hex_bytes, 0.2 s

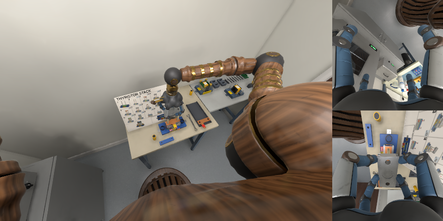R 30 614 421, 0 100 -1, 37 1 93, 73, tips 0 -47 178, 46 4 178, 4 45 177, -45 -4 177. L -522 335 -185, 0 100 0, 93 0 38, 195, tips 0 110 179, 110 0 179, 0 -110 179, -110 0 179. Base. Head -22 55. Camera 849, 0 82 57, 100 0 0

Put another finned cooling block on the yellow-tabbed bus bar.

7A887D8B77FD81D85EB4B8008008008008008007E880080080080F8008008067FE800800800000800800800800800800800800800800800800800800800800800
